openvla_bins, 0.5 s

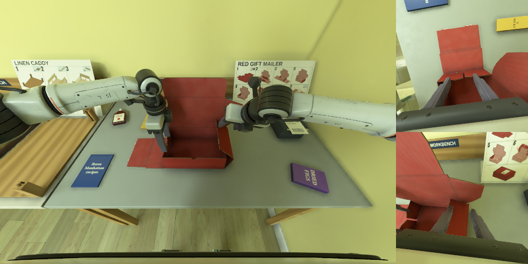R 123 -27 539, -16 14 98, 98 16 14, 54. L -136 39 556, 0 67 74, 0 -74 67, 69. Base. Head 0 48. Camera 528, 0 -67 -74

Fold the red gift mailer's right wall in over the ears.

104 161 164 157 118 149 134 128 128 128 128 128 128 139 128 128 128 128 128
